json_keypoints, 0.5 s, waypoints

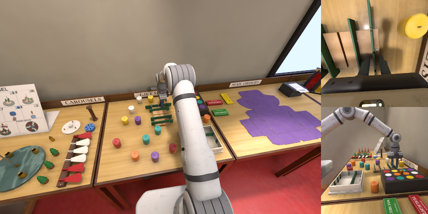R 722 29 33, -1 0 -100, 100 4 -1, 24. Base. Camera 6 139 705, 71 -10 -69, -14 -99 0
{"arm": {"points": [723.5, 28.2, 153.3, 699.9, 27.9, 33.5, 744.0, 29.6, 33.0]}, "base": [0.0, 0.0, 0.000]}

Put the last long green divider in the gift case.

{"arm": {"points": [722.2, 28.2, 151.6, 711.6, 28.2, 31.6, 731.7, 29.0, 31.5]}}
